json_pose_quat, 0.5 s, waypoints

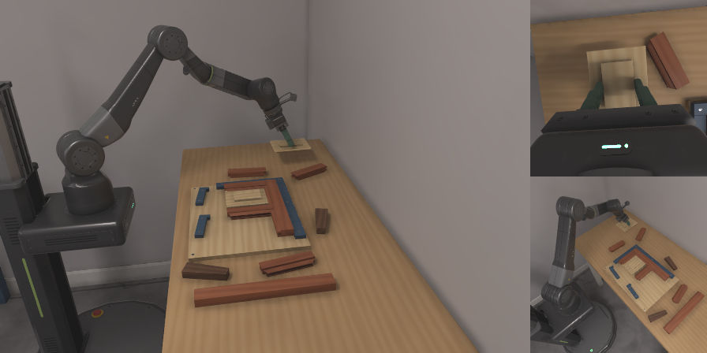R 749 229 90, 43 0 -90, 0 -100 0, 57. Base. Camera 465 -1267 655, 11 90 -43, 99 -14 -3
{"arm": {"position": [0.749, 0.229, 0.090], "rotation": [0.001, 0.976, 0.002, 0.219], "gripper": 0.057}, "base": [0.000, 0.000, 0.000]}

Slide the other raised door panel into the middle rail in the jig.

{"arm": {"position": [0.670, 0.052, 0.091], "rotation": [0.002, 0.976, -0.002, 0.218], "gripper": 0.042}}
